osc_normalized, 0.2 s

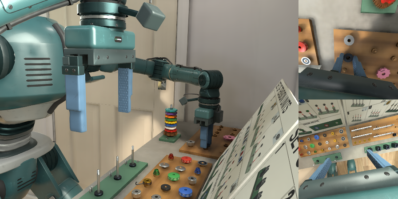R 379 -173 235, 0 0 -100, 0 -100 0, 110. L 440 324 33, -1 0 -100, 20 98 0, 29. Base. Camera 589 -485 326, -40 90 -19, 91 41 2

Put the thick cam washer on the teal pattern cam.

[0.000, 0.000, 0.000, 0.000, 0.000, 0.000, -1.00, -0.096, 0.042, 0.173, 0.000, 0.001, -0.236, 0.70, 0.000, 0.000, 0.000]
